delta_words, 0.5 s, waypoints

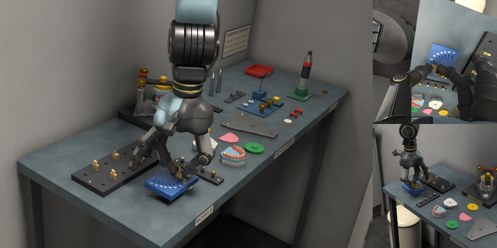R 34 519 819, 1 100 0, -92 0 38, 9, tips 0 -18 175, 30 95 176, 0 15 177, -30 94 176. Camera 589, 4 45 89, 100 -9 0

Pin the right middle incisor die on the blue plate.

R down 11 away 2 close 9t500511496i500500500m500484493r500500500
